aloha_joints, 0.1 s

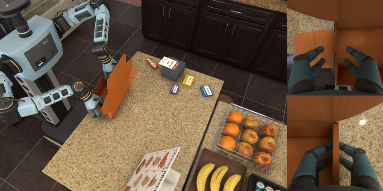R joints 97 37 -103 107 -122 68 -19, 566 -104 899, 57 4 -82, 13 -99 4, 3, tips 19 -10 129, 19 10 130, -19 9 127, -19 -11 127. L joints 120 31 -117 104 -83 74 -18, 505 123 946, 25 9 -96, 8 -99 -8, 53, tips 18 34 131, 19 -35 132, -19 -34 131, -19 32 131. Torso joints 624. Base. Camera 1046 -546 1883, -28 53 -80, 89 46 -1
[2.094, 0.545, -2.037, 1.809, -1.453, 1.293, -0.317, 0.47, 0.018, 0.034, 0.131, 0.019, -0.035, 0.132, -0.019, -0.034, 0.131, -0.019, 0.032, 0.131, 1.685, 0.653, -1.798, 1.868, -2.125, 1.180, -0.337, 0.03, 0.019, -0.010, 0.129, 0.019, 0.010, 0.130, -0.019, 0.009, 0.127, -0.019, -0.011, 0.127, 0.624, 0.000, 0.000, 0.000]

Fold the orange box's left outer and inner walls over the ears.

[2.195, 0.879, -2.037, 2.068, -1.466, 1.210, -0.302, 0.55, 0.018, 0.039, 0.131, 0.019, -0.039, 0.132, -0.019, -0.039, 0.131, -0.019, 0.038, 0.131, 1.670, 0.655, -1.817, 1.886, -2.196, 1.165, -0.293, 0.00, 0.019, 0.005, 0.122, 0.019, -0.015, 0.117, -0.019, -0.005, 0.121, -0.019, 0.000, 0.122, 0.624, 0.000, 0.000, 0.000]
